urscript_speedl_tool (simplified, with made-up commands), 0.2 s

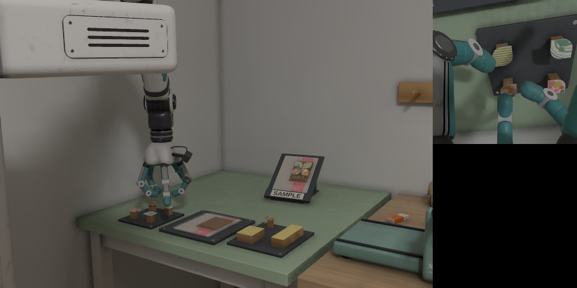R -148 345 1229, 0 100 0, -99 0 14, 37, tips 0 -29 134, 113 -36 129, 15 21 133, -15 21 132, -113 -37 129. Base. Camera 404, 0 17 99, 100 2 0

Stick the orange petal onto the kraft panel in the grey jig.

speedl(in_tool([-0.025, 0.050, 0.009, -0.01, 0.02, -0.15]), a=5)
rq_move(197)
set_thumb([0.000, 0.008, -0.010])
set_index([0.012, -0.003, -0.007])
set_middle([-0.001, 0.002, 0.007])
set_ring([0.001, 0.000, 0.007])
set_little([-0.006, -0.002, -0.010])
set_base([0.000, 0.000, 0.00])
